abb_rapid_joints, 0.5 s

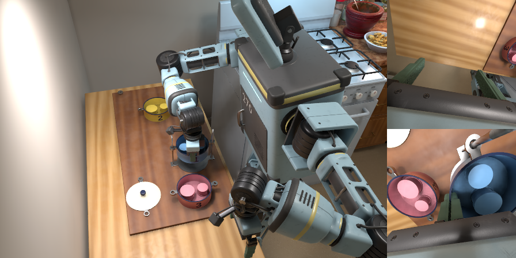R joints 88 17 -95 116 77 -86 111, 308 -13 106, -1 0 -100, -21 -98 0, 2. L joints 105 92 -81 130 100 -102 39, 277 420 266, -1 0 -100, 0 -100 0, 110. Torso joints 511. Base. Camera 513 839 1097, -17 -70 -69, -97 23 0
T_ROB_R: MoveAbsJ [88.2,17.0,-95.5,115.6,77.3,-86.5,111.4], vmax, fine, tool0;
T_ROB_R: g_MoveTo 2.1;
T_ROB_L: MoveAbsJ [105.2,92.2,-81.4,130.3,99.6,-101.7,38.8], vmax, fine, tool0;
T_ROB_L: g_MoveTo 110.0;
Set_torso [510.7];
Set_base [0.0,0.0,0.0];

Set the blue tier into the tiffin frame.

T_ROB_R: MoveAbsJ [84.4,16.5,-100.3,112.5,71.7,-82.2,110.5], vmax, fine, tool0;
T_ROB_R: g_MoveTo 0.0;
T_ROB_L: MoveAbsJ [105.3,92.2,-81.3,130.3,99.6,-101.8,38.9], vmax, fine, tool0;
Set_base [0.1,0.1,0.0];
